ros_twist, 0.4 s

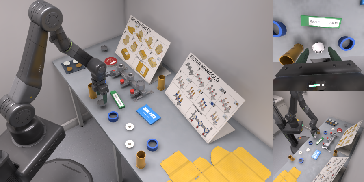R 438 -194 71, 0 0 -100, -50 -87 0, 68. Base. Camera -348 -769 1087, 64 29 -71, 41 -91 0

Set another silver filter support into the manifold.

twist: {linear: {x: -0.008, y: 0.006, z: -0.026}, angular: {x: 0.00, y: 0.00, z: 0.00}}
gripper: {position: 0.068}
cmd_vel: {linear: {x: 0.000, y: 0.000}, angular: {z: 0.000}}
